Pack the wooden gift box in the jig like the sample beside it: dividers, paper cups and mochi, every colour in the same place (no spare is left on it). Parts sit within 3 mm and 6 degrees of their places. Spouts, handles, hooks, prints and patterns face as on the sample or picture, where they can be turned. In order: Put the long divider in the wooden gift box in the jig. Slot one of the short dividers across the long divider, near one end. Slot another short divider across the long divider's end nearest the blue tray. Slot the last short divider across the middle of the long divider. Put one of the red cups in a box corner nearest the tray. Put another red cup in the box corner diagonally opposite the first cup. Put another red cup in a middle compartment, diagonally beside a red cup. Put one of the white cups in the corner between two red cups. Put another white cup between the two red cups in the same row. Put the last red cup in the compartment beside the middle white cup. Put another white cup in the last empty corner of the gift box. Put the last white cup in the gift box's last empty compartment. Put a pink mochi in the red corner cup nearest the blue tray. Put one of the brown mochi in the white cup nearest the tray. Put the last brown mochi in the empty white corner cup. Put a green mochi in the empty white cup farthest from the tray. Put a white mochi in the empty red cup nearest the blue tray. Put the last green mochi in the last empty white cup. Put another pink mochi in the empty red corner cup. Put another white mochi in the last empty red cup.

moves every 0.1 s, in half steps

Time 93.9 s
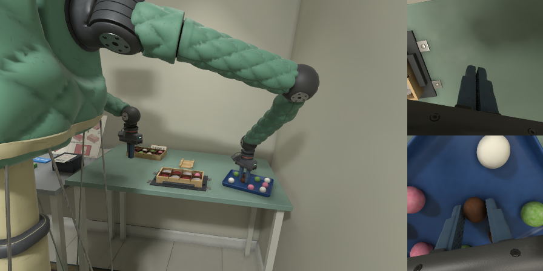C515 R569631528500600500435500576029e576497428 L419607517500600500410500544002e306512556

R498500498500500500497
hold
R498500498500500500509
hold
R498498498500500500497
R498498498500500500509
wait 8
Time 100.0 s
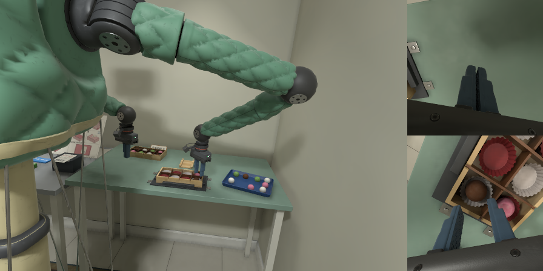C515 R509619513500600500434500576033e576499429 L412607518500600500410500544002e301511555

R595486540 L436502501e448480494
R603500544 L456502503
R607510544 L480502500
R609510545e499494514
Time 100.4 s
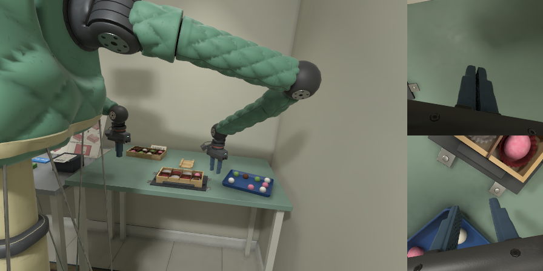C515 R531619522500600500435500576038e577496426 L404607518500600500410500544002e292509554

R609508547e498494520
R607506546
R603508542
R605508544500500498500
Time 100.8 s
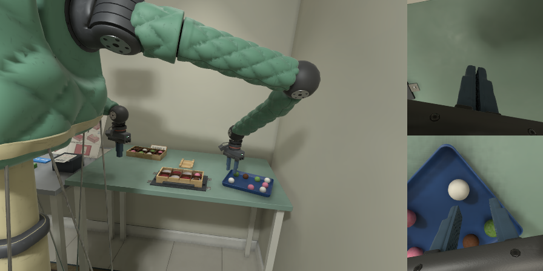C515 R554621532499600500434500576038e577495429 L404607518500600500410500544002e292509554

R603506544
R599506542e489512541
R576506530
R547504520
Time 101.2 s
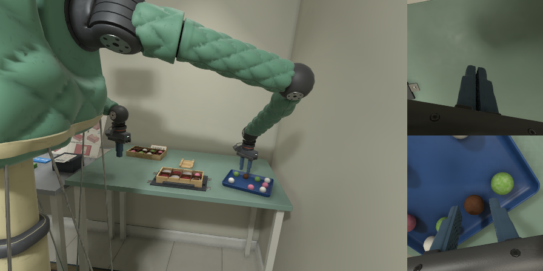C515 R573622540499600500435500576038e576496434 L404607518500600500410500544002e292509554

R519502508
R504498502 L496500498
hold
hold
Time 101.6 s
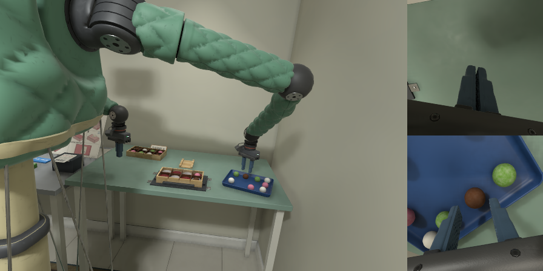C515 R575622541500600500434500576038e575497435 L404607518500600500410500544002e291509554

R498518498
R498534500
R498540500
R500534498
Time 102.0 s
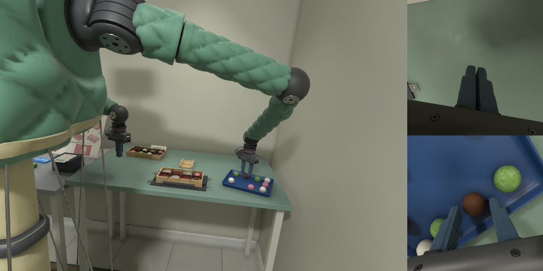C515 R575629541500600500434500576038e574500437 L404607518500600500410500544002e291509554

R498524496
R496512498
R496504498
hold
